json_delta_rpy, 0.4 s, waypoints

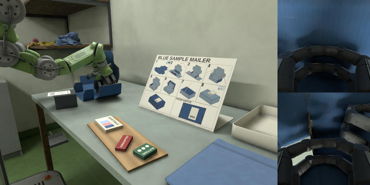R 574 -66 871, 40 18 -90, 0 98 19, 0, tips 18 -6 129, 18 4 130, -18 6 131, -18 -6 131. L 547 27 799, 1 -16 -99, 7 99 -15, 0, tips 19 6 128, 18 -4 129, -18 -7 129, -18 4 128. Base. Camera 27 -1114 1141, 57 78 -27, 80 -60 -2

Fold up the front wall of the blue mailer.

{"right": {"position": {"x": 41.9, "y": -0.8, "z": 33.6}, "rotation": {"roll": 0.3, "pitch": 6.5, "yaw": 0.4}, "thumb": {"thumb_x": 0.1, "thumb_y": 12.4, "thumb_z": -8.8}, "index": {"index_x": 0.0, "index_y": -21.0, "index_z": -15.8}, "middle": {"middle_x": 0.0, "middle_y": -23.0, "middle_z": -17.9}, "ring": {"ring_x": 0.0, "ring_y": 23.0, "ring_z": -17.9}}, "left": {"position": {"x": -3.1, "y": 0.2, "z": 4.8}, "rotation": {"roll": -1.4, "pitch": 1.5, "yaw": -0.2}, "thumb": {"thumb_x": 0.0, "thumb_y": -11.9, "thumb_z": -6.9}, "index": {"index_x": 0.0, "index_y": 19.8, "index_z": -14.3}, "middle": {"middle_x": 0.0, "middle_y": 20.8, "middle_z": -14.8}, "ring": {"ring_x": 0.0, "ring_y": -18.9, "ring_z": -14.0}}, "base": {"forward": -0.3, "left": 0.0, "turn_left": 0.0}}
